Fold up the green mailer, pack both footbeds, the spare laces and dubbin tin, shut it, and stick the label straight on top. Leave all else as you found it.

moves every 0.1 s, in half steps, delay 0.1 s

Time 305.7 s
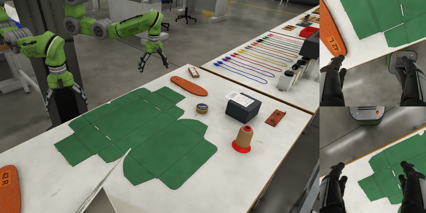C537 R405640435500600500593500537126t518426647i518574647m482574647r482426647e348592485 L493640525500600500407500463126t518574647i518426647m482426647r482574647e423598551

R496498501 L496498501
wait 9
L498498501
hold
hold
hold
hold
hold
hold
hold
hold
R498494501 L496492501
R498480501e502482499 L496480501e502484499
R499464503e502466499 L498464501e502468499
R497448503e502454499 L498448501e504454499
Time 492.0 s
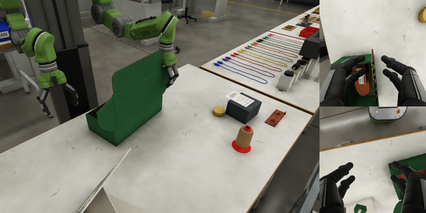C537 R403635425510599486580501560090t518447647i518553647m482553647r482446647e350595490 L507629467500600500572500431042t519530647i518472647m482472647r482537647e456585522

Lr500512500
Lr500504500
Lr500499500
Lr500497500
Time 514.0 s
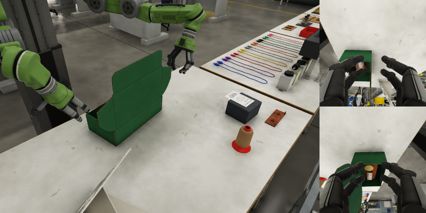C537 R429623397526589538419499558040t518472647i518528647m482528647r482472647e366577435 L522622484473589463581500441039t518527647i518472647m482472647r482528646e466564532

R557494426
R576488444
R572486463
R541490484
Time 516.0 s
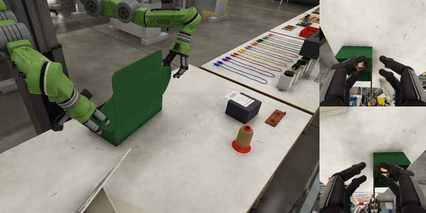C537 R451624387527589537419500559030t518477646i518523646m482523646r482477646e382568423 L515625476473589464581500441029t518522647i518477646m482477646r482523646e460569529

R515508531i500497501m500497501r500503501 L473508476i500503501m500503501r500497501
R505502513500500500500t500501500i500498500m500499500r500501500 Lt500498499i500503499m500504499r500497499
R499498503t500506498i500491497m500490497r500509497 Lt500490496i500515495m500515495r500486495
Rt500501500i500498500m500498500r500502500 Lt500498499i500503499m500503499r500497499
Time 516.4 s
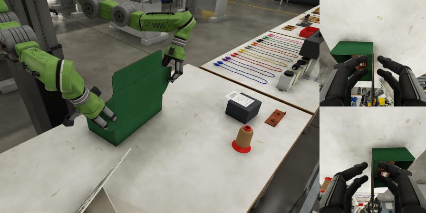C537 R454627394526589537419499559021t518482646i518519647m482519647r482481646e384571426 L510627470473589464581500441020t518518646i518482646m482482646r482518646e457572526

Rt500504499i500494499m500494499r500506499 Lt500493498i500510497m500510497r500490497
Rt500508497i500488496m500488496r500512496 Lt500505503i500494503m500494503r500506503
Rt500499501i500502501m500502501r500498501 Lt500504502
R496496501r500495502
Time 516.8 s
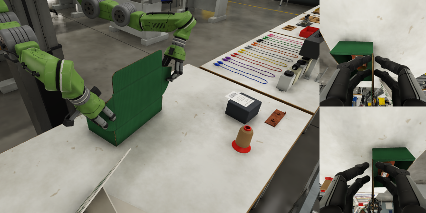C537 R454626393526589537419499559009t518487645i518512645m482512645r482488645e384571426 L510627470473589463581500441006t518512645i518490644m482490644r482510644e457572527

Rm500509503r500492503 Lr500503501
Rm500504501
Lm500499500
hold
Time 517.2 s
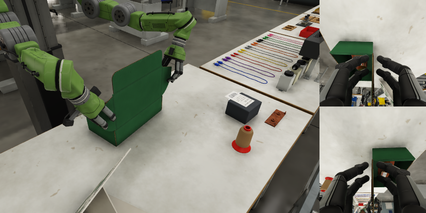C537 R454626393526589537419499559018t518483647i518517647m482517647r482483647e384571426 L510627470473589463581500441017t518517646i518483647m482483647r482517646e457572527

Rt500505500i500495500m500495500r500505500 Lt500495500i500505500m500505500r500495500
hold
Rt500506500i500495500m500495500r500505500 Li500505500m500505500
Rt500505500i500495500m500495500r500505500 Lt500495500i500505500m500505500r500495500
Rt500505500i500495500m500495500r500505500 Li500505500m500505500r500495500
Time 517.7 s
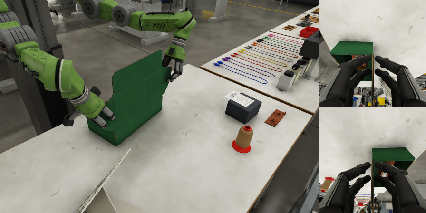C537 R454626393526589537419499559007t518489647i518512647m482512647r482488647e384571426 L510627470473589463581500441008t518512646i518488647m482488647r482512646e457572527

Rt500505500i500495500m500495500r500505500 Lt500495500i500505500m500505500r500495500
Rt500505500i500495500m500495500r500505500 Lt500495500i500505500m500506500r500495500
Rt500504498i500494498m500494498r500506498 Lt500499499i500502499m500502499r500499499
Rt500512493i500482490m500482491r500517491 Lt500492496i500514493m500514493r500487494
Rt500520488i500471482m500472483r500527483 Lt500484490i500525485m500525485r500476486
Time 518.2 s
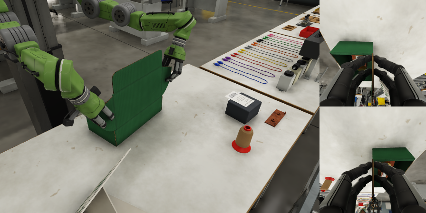C537 R454626393526589537419500559000t518493648i518509648m482508647r482492647e384571426 L510627470473589463581500441000t518508647i518492647m482492648r482508647e457572527

Rt500522487i500469480m500470480r500530480 Lt500478488i500531481m500531480r500469481
Ri500470481 Lt500479488i500529481m500530481r500471481
Rm500471481r500528482 Li500529482r500471482
hold
R493498504500508500500 L494496506500492500500
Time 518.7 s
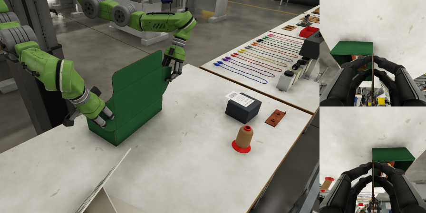C537 R454626393526589537419499559000t518494646i518507646m482507646r482494646e384571426 L510627470473589463581500441000t518506646i518494646m482494646r482506646e457572527

R488498508500524500500 L488498508500476500500
R483498512499534498500 L483498512499464498500
R482498515499538498500 L481496513499462498500
R484498516500540500500 L479496512500462500500
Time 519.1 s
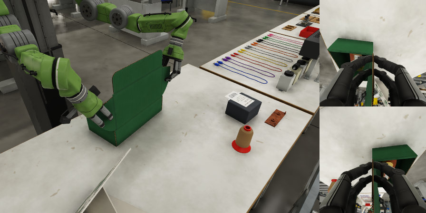C537 R453626394531589533428500569000t518494646i518507646m482507646r482494646e380577430 L509627471479589460588500453000t518507646i518494646m482493646r482506646e452577529

R486498515502540499500 L482498508501460502500
R489500517502538499500 L483500506501460502500
R491500516502538499500 L482498504498460501500
R491498518500540500500 L480498503498462501500
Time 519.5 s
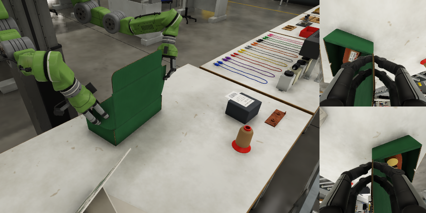C537 R451626397539589523449500586000t518494646i518507646m482507646r482494646e373586437 L506627472490589456598500479000t518507646i518494646m482493646r482506646e443584533

R491498518500540500500 L480498503500462500500
R492498520502540499500 L479498501500462500500
R494498519502540499500 L478498499500460500500
R496498518502538499500 L480498498498460501500
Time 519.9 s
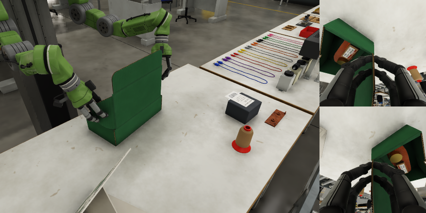C537 R450626400544589511475500597000t518494646i518507646m482507646r482494646e368592445 L503627473503589455600500506000t518507646i518494646m482493646r482506646e434589536

R498500520500538500500 L480498496498460501500
R498500520500540500500 L482498496498460501500
R498498520500540500500 L481498494500462500500
R500498519501538497500 L481498494500462500500
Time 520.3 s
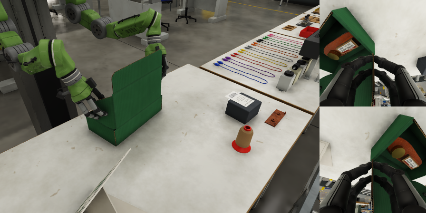C537 R449626403545589499502500600000t518494646i518507646m482507646r482494646e365596451 L499627472515589457594500533000t518507646i518494646m482493646r482506646e426592537

R502498518501538497500 L483498493500462500500
R504498518500540500500 L482498491498460501500
R505498520500540500500 L484498491500460500500
R506500519500538500500 L484500491500462500500
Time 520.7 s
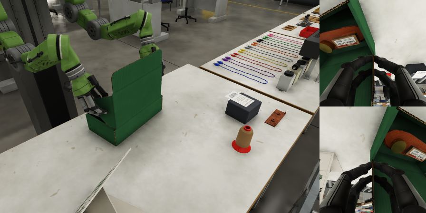C537 R450626406543589487530500596000t518494646i518507646m482507646r482494646e364599456 L496626470526589463582500558000t518507646i518494646m482493646r482506646e421594537

R506498517499538498500 L485498488499462498500
R508498516499540498500 L485498488499460498500
R508498516502540499500 L485496488500460500500
R503502516498530494500 L487500492495470498500
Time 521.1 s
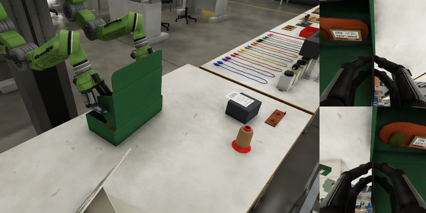C537 R451626409538589475555500584000t518494646i518507646m482507646r482494646e365600460 L494627468536589472563499578000t518507646i518494646m482493646r482506646e417594535

R494506513492516488500 L485506501490484489500
R486512513485504482500 L482512510485496482500
R479514513481498475500 L479514518483502474500
R475518515480496471500 L479518518480504471500
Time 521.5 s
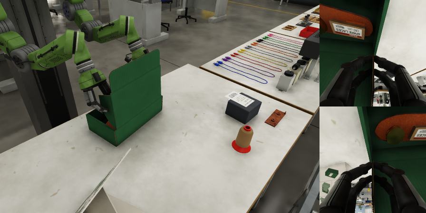C537 R451627412540585466566500575000t518494646i518507646m482507646r482494646e361604464 L492628467545585472552501586000t518507646i518494646m482493646r482506646e412597538

R477522514477494470500 L481522517479504469500
R479526512477494470500 L482526517479506469500
R482528510477496470500 L484528516479506469500
R484526510477496470500 L486526513479504469500
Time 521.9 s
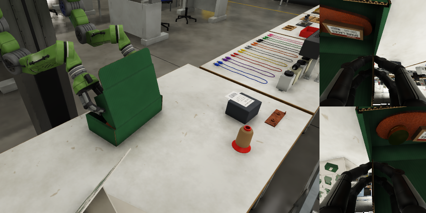C537 R447631414557569456563498578000t518494646i518507646m482507646r482494646e345612472 L488632470560569460555502584000t518507646i518494646m482493646r482506646e399605550

R484526510476496472500 L487526513479504469500
R485522507480496477500 L491522510483504476500
L494512506491502486500
hold
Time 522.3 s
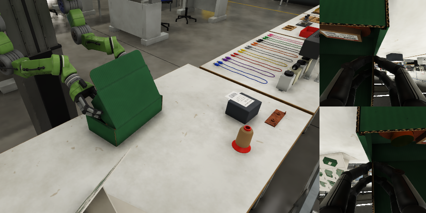C537 R445636415569551448560499580000t518494646i518507646m482507646r482494646e332615478 L486636472570551450558501582000t518507646i518494646m482493646r482506646e390610560

R500500500499500498500
hold
hold
hold
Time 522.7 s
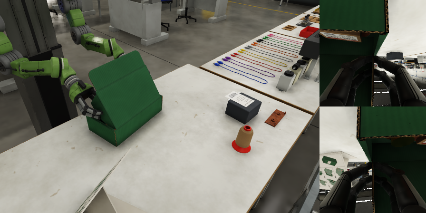C537 R444636415570549448560499580000t518494646i518507646m482507646r482494646e331616479 L486636473571549449558501582000t518507646i518494646m482493646r482506646e389610561

hold
L500500500
R500500500
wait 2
Lt500484492i500522488m500524487r500478488
Lt500495498i500508497m500509497r500492497
Lt500501500i500499500m500499500r500501500
Lt500501500i500499500
